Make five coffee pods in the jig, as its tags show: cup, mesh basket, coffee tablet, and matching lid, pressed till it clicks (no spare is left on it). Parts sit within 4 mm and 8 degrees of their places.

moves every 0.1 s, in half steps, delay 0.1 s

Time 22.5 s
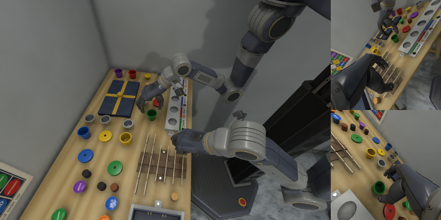C551 R489633356498600500402498478061t515509624i524585626m506585625r490540566l479539560e580620377 L524624305498600501585502447053t515487624i524419626m506419625r490460566l479461560e604619273

R502556500
R502548500
R502532500
R502514500
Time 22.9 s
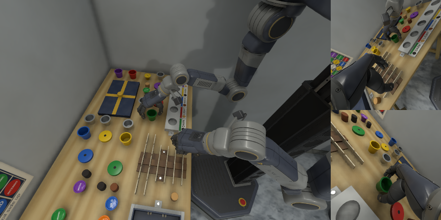C551 R489644356498600500402498478061t515509624i524585626m506585625r490540566l479539560e585620378 L524624305498600501585502447053t515487624i524419626m506419625r490460566l479461560e604619273

hold
R502500500
hold
hold
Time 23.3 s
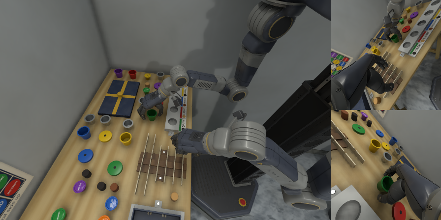C551 R489645356498600500402498478061t515509624i524585626m506585625r490540566l479539560e586620378 L524624305498600501585502447053t515487624i524419626m506419625r490460566l479461560e604619273

R502502500
R502508500
R502510500
R502510500
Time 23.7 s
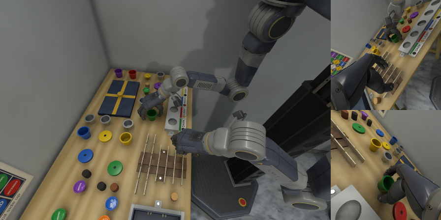C551 R489646356498600500402498478061t515509624i524585626m506585625r490540566l479539560e587620379 L524624305498600501585502447053t515487624i524419626m506419625r490460566l479461560e604619273

R502510500
R502512500
R502498500
hold
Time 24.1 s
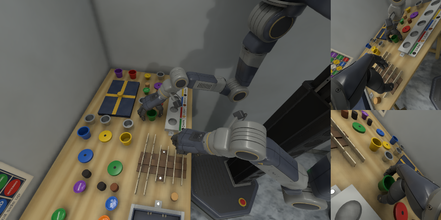C551 R489647356499600500402499478062t515508624i524585626m506585625r490540566l479539560e587620379 L524624305498600501585502447053t515487624i524419626m506419625r490460566l479461560e604619273

hold
hold
hold
hold
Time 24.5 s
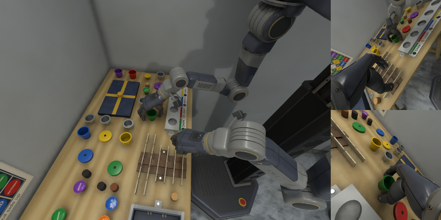C551 R489647356498600500402498478062t515508624i524585626m506585625r490540566l479539560e587620379 L524624305498600501585502447053t515487624i524419626m506419625r490460566l479461560e604619273

R502484498498498500500t500505500i500496500m500495500
R504470499t500509500i500491500m500491500
R504478501t500513500i500489500m500488500
R502492500t500511500i500488500m500488500
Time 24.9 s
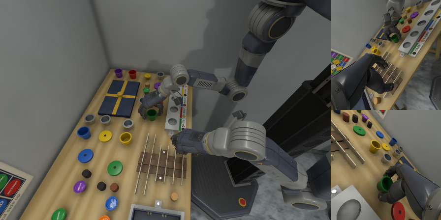C551 R489643356498600499403498477049t515514624i524579626m506579625r490540566l479539560e586620378 L524624305498600501585502447053t515487624i524419626m506419625r490460566l479461560e604619273

Rt500510500i500488500m500489500
Rt500498500i500494500m500500499
Rt500502499i500499499m500499499
Rt501508499i499499499m500498499r500500497l500501498
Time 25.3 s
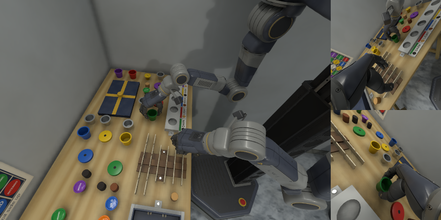C551 R489643356499600499403498477038t515518625i524570626m506572625r490540566l479539560e586620378 L524624305498600501585502447053t515487624i524419626m506419625r490460566l479461560e604619273

Rt501510498m500496499l501500497
R502496500i499497499r500500497l501500497
R502480500t501507499i500496499m500495499r500500497l501501498
R502458500r500500497l500500498
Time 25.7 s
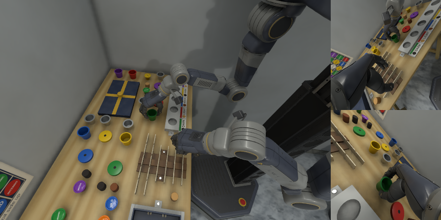C551 R489642356499600499403499477036t515520624i524571625m506572625r490540563l479539557e586620378 L524624305498600501585502447053t515487624i524419626m506419625r490460566l479461560e604619273

R504432499500498500500r500500497l500500498
R513418496500492500500t500508499r500500497l500500498
R538430489500482500500
R563456480500474500500
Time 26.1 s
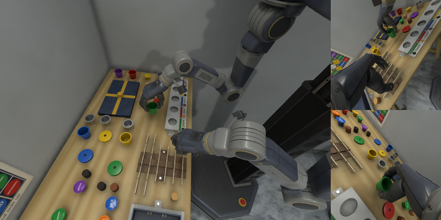C551 R491627355498600499404498473036t515520624i524571625m506571625r490540559l479540554e580620377 L524624305498600501585502447053t515487624i524419626m506419625r490460566l479461560e604619273

R580488474500470500500t500507499r500501499l500501499
R584510473500470500500
R574524475500472500500
R559528481500478500500r499501499l500501499
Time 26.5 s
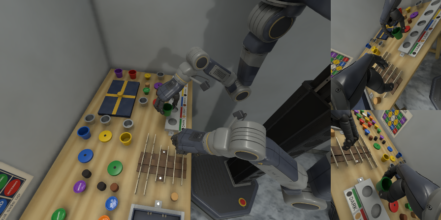C551 R508626350498600499412498452036t515520624i524571625m506571625r490541558l478541553e590619379 L524624305498600501585502447053t515487624i524419626m506419625r490460566l479461560e604619273

R534518488500488500500
hold
hold
R500500500498500498500
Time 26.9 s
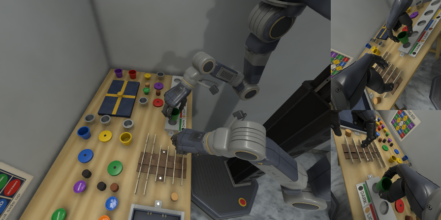C551 R514629348498600499416498445036t515520624i524571625m506571625r490542557l478542552e599618381 L524624305498600501585502447053t515487624i524419626m506419625r490460566l479461560e604619273

hold
R502498502500500500500
R502502502
R500516500
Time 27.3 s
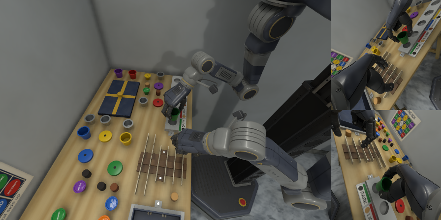C551 R514629348499600498416498445036t515520624i524571625m506571625r490542557l478542552e599618381 L524624305498600501585502447053t515487624i524419626m506419625r490460566l479461560e604619273

R500532500
R500540500
R502540502
R502532500
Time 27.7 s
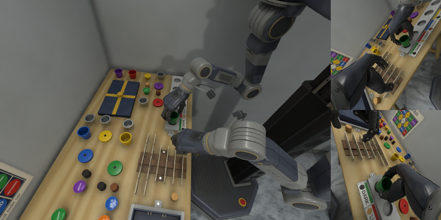C551 R514637348499600498416498445036t515520624i524571625m506571625r490542557l478542552e603617382 L524624305498600501585502447053t515487624i524419626m506419625r490460566l479461560e604619273

R502524500t500506499i499498500m500496499
R500512500t500502500i500499500m500499500
Rt500499500i500501500m500501500
Rt500498500i500502500m500502500
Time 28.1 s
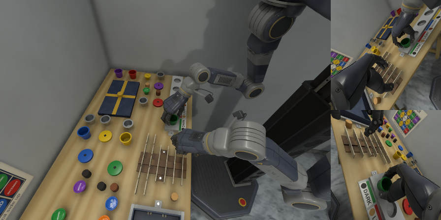C551 R514641348499600498416498445037t515519624i524571625m506571626r490542557l478542552e605617382 L524624305498600501585502447053t515487624i524419626m506419625r490460566l479461560e604619273

Rt500497500i500504500m500503500
Rt500496500i500504500m500504500
Ri500505500m500506500r500499504l500499502
Rt500498500i500504500l501497503
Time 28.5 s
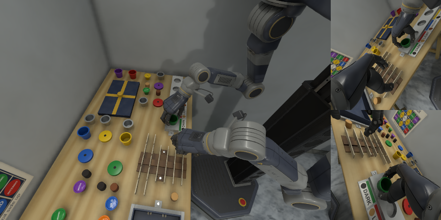C551 R514641348499600498416498445045t515516624i524575625m506575626r490542557l478542552e605617382 L524624305498600501585502447053t515487624i524419626m506419625r490460566l479461560e604619273

Rl500499503
Rr500500502
Rr500500502l500500502
hold
Rr500500502
Rr500500502l501500502
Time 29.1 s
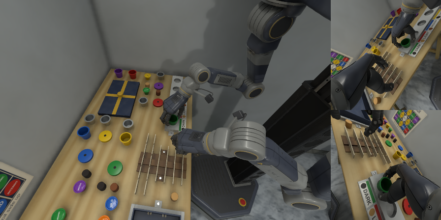C551 R514641348499600498416498445050t515514624i524578625m506579626r490541564l478539557e605617382 L524624305498600501585502447053t515487624i524419626m506419625r490460566l479461560e604619273

Rr500500502
Rr500500502
Rl500500501
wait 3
R502478502t500498500i500503500m500502500
R500456500t500497500i500504500m500503500
R487436492502502500500
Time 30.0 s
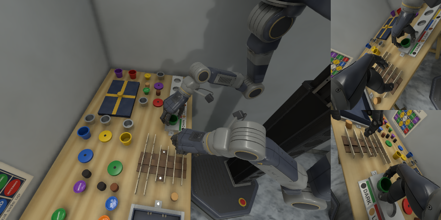C551 R514639348499600498416498445050t515514624i524579625m506580626r490541566l478539559e604617382 L524624305498600501585502447053t515487624i524419626m506419625r490460566l479461560e604619273

R470426484502504500500
R445448471500506500500
R425478460500508500500
R415492457500508500500
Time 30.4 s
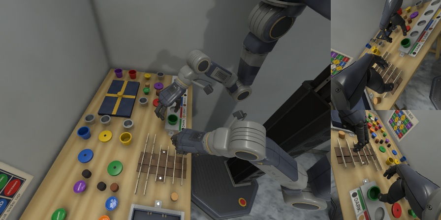C551 R506626345498600499415498448056t515512624i524582625m507582626r490541566l478539559e588620379 L524624305498600501585502447053t515487624i524419626m506419625r490460566l479461560e604619273

R415496457500508500500
R415498457500510502500
R415500457498510502500
R415504455498508502500
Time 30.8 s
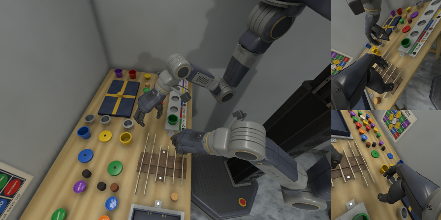C551 R487625335499600500411499454056t515512624i524582625m507582626r490541566l478539559e568618374 L524624305498600501585502447053t515487624i524419626m506419625r490460566l479461560e604619273

R417510457500508502500
R426518462500508502500
R441520470500506502500
R468512484
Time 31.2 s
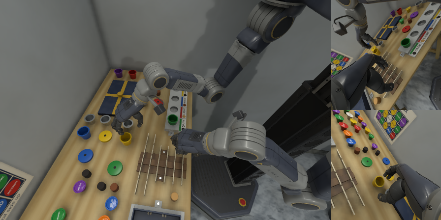C551 R469627325499600499409499459056t515512624i524582625m507582626r490541566l478539559e553612369 L524624305498600501585502447053t515487624i524419626m506419625r490460566l479461560e604619273

R493504495
hold
hold
hold
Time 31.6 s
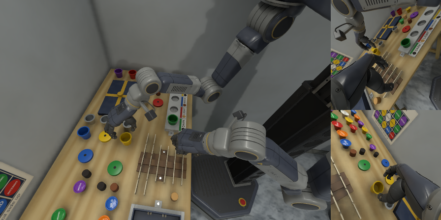C551 R464629323499600499408498460056t515512624i524582625m507582626r490541566l478539559e551611368 L524624305498600501585502447053t515487624i524419626m506419625r490460566l479461560e604619273

hold
R502516500
R502534500
R502548500
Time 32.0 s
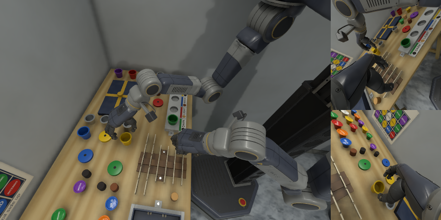C551 R464632323498600499408498460056t515512624i524582625m507582626r490541566l478539559e551611368 L524624305498600501585502447053t515487624i524419626m506419625r490460566l479461560e604619273

R502554500t500505500i500496500m500495500
R502542500i499498500m500498499
R502528500t500508500i499496500m500496499r500500497l501500498
R502514500t500501500i500499500m500499500r500499500l501500501
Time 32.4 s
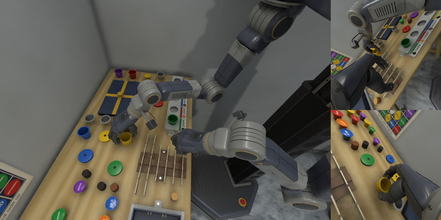C551 R464642323498600499408498460049t515516624i524580625m506579625r490541566l478539559e555613369 L524624305498600501585502447053t515487624i524419626m506419625r490460566l479461560e604619273

Rt500504500i500497500m500496500r500500499l501500500
Rt500498500i500499500m500499500r500500502l500500501
Rt500503500i500496500m500496500
Rt500510500i500488500m500489500
Rt500503500i500498500m500499500r500500499
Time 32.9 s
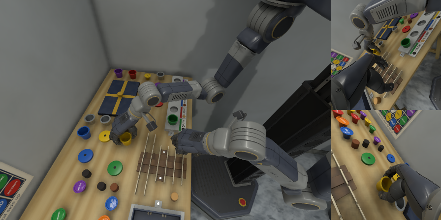C551 R464643323498600499408498460044t515518624i524577626m506576625r490540566l479539559e555613369 L524624305498600501585502447053t515487624i524419626m506419625r490460566l479461560e604619273

Rt500507499i500498499m500498499r500500497l500500498
R502494502i500501499
R502476502t500508499i500496500m500494499r500500497l501500497
R502452500500502500500i499496500r500500497
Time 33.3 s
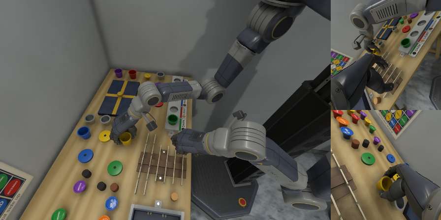C551 R464643323498600499408498460037t515522624i524573625m507574625r490540564l478539558e555613369 L524624305498600501585502447053t515487624i524419626m506419625r490460566l479461560e604619273

R505428505l501501498
R512414514500504500500r500500497l500501498
R529432540500510500500i500497499l500500498
R548462567500512500500r500501497l500500498
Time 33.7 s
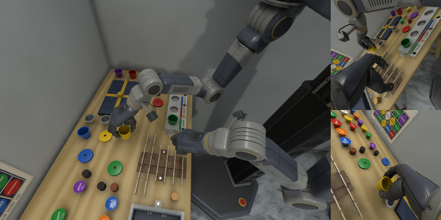C551 R465628325498600499407498462036t515522625i523572626m507573625r490540561l479540555e552612368 L524624305498600501585502447053t515487624i524419626m506419625r490460566l479461560e604619273

R556484582500514500500
R559496586500516498500 L499498504
R561502587500516498500r500501499l500501499 L482500512500496500500
R560502584500514498500 L463500523500492500500
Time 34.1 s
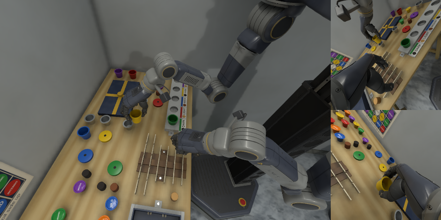C551 R478623343498600499403498474036t515522625i524572625m507573625r490541558l478540553e565617374 L523623305498600501585502447053t515487624i524419626m506419625r490460566l479461560e602620273

R560502584500514498500 L439502538500486500500
R560502584502516500500 L421502550500484500500
R559500586502516500500 L414500553500482502500
R560500584500516498500 L414500553500482502500
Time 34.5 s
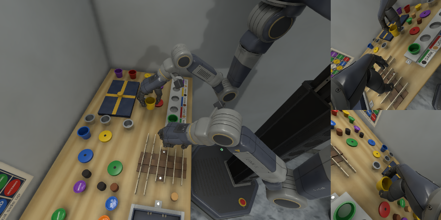C551 R490623360498600499401498484036t515522625i524572625m507573625r490542558l478541552e577619377 L511624313499600500589501455053t515487624i524419626m506419625r490460566l479461560e590619274

R562500585500516498500 L416502554500482502500
R560500584500514500500 L416502554502480502500
R560500582500514500500 L414502553502480502500
R560502582502516498500 L413502551500482502500
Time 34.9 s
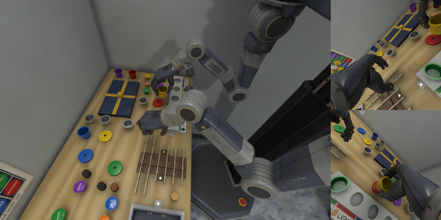C551 R503623379498600499400498496036t515522625i524572625m507572625r490542557l478541552e590619377 L491625325499600500595501468053t515487624i524419626m506419625r490460566l479461560e572615280

R558508582502516498500 L415506551500482502500
R556516578500514500500t501508499r500501500 L417510552502482500500
R552524567500512500500 L428516545502484502500
R541528554500510500500 L441520535502486502500
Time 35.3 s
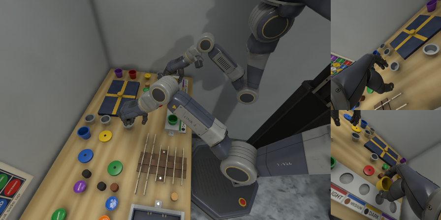C551 R515625397498600500400498507036t515522625i524572625m507572625r490542557l478541552e601618374 L472626336499600500598501482053t515487624i524419626m506419625r490460566l479461560e557605289

R522518529 L467514518
R507506507502502498500 L491504505
hold
hold
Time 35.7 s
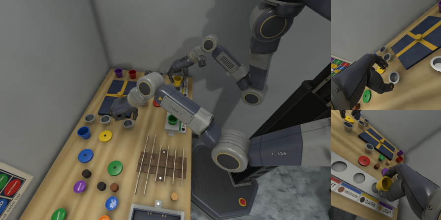C551 R520630405498600500401498512036t515522625i524572625m507573625r490543558l478541552e606616371 L463629341499600500599501488053t515487624i524419626m506419625r490460566l479461560e551600293

hold
R502498500
R502502500 L502502498
R502516498 L502516498
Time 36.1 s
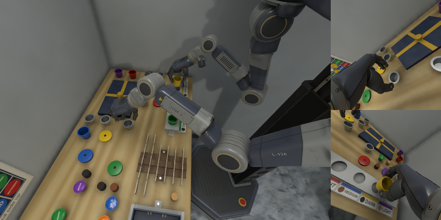C551 R520630405499600500401498512036t515522625i524572625m507573625r490543558l478541552e606616371 L463629341498600500599502488053t515487624i524419626m506419625r490460566l479461560e551600293

R504530497 L502534498
R504538497 L502550498
R502538498500500502500 L504558499t500496500i500504500m500504500
R500532498 L502546498i500502500m500502500r500500499
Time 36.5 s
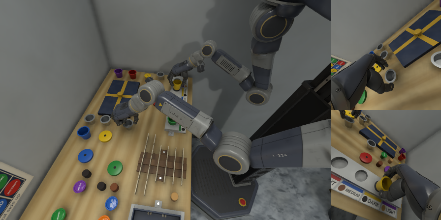C551 R521637405499600500401499512036t515522625i524572625m507573625r490543558l478541552e610615370 L463638341498600500599502488053t515487624i524419626m506419625r490460566l479461560e553601292

R502522498 L502528498t500492499i500504499m500504499r500500497l500500498
R502510498 L502514498t500499500i500501500m500501500r500501500l501500500
Lt500496500i500503500m500503500r500500499l500500499
Lt500502500i500499500m500499500r500500502l500500501
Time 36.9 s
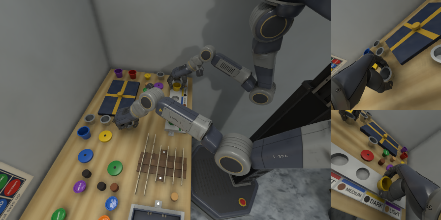C551 R521641405498600500401498512036t515522625i524572625m507573625r490543558l478541552e613613370 L463644341498600500599502488044t515482624i524423625m506423625r490460565l479461559e554603292

Rt500506499i500498500m500497499 Lt500496500i500502500m500502500r500499500l500499500
Rt500502500i500499500m500499500 Lt500498500i500504500m500503500r500500501l500500501
Rt500499500i500501500m500501500 Lt500489500i500512500m500512500
Rt500498500i500502500m500502500 Lt500490500i500512500m500512500
Rt500497500i500504500m500503500 Lt500499500i500502500m500502500
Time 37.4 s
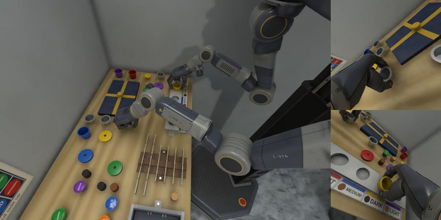C551 R521641405498600500401498512037t515521625i524573625m507573626r490543558l478541552e613613370 L463644341498600500599502488034t515478624i524428625m506428625r490460566l478461560e554603292

Rt500496500i500505500m500504500 Lt500496499i499500499m500499499r500500499l501500499
Rt500495500m500504500r500498503l501498502 Lt501493498i499500499m500499498r500500497l501500497
Rr500498504l501498503 Lt501492498i499504499m500503499
Rr500499503l501498503 Li500505499m500504499r500500497l501500497
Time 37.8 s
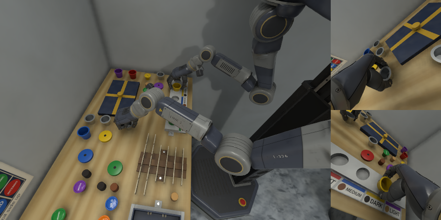C551 R521641405498600500401498512046t515517625i524578625m507578626r490542558l478541553e613613370 L463644341498600500599502488030t515475624i524430625m506429625r490460565l479461559e554603292

Rr500500502l500500505 Lt500495499m500505499r500500497l501500497
Rr500500502l500500503 Lm500504499
Rl500500503 Lr500500497l500500498
Rr500500502l500500502
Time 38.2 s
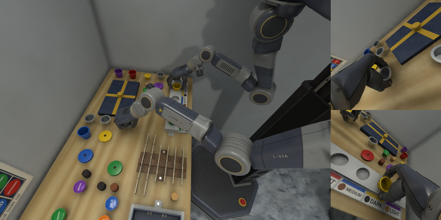C551 R521641405498600500401498512049t515515625i524578625m507579626r490541562l479539558e613613370 L463644341498600500599502488029t515475624i524431625m506431625r490460561l479461555e554603292

Rr500500502
Rr500500502 Lt501494499r500499499l500499499
R502496498t500498500i500503500m500502500r500500502 L502494498
R502476498 L502474500
R500452502t500497500i500503500m500503500 L502450500r499499499l500499499
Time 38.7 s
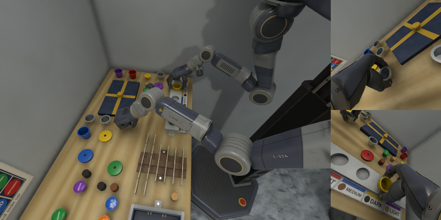C551 R521641405498600500401498512050t515514625i524579625m507579626r490541565l478539560e613613370 L464644341498600500599502488029t515475624i524431625m506431625r490460559l479460553e554603292

R483432510500502500500i500502500 L506424501500504500500
R461426517500504500500 L518410500500510500500
R434452528500506500500 L548428504500522500500r500498499
R415482535500506500500 L578460508500530500500
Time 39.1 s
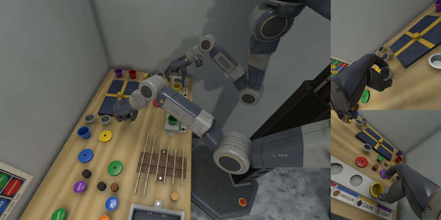C551 R516628407498600500401498514055t515512625i524582625m507582626r490541566l478539560e599618373 L465628342498600500599502484029t515475624i524431625m506431625r490459558l478459552e552601292

R406494540500506500500 L593484510498534500500
R406496542500506500500 L597494513498536498500
R406498542500508500500 L597500513500538498500
R406498540502508500500 L597502511500538500500
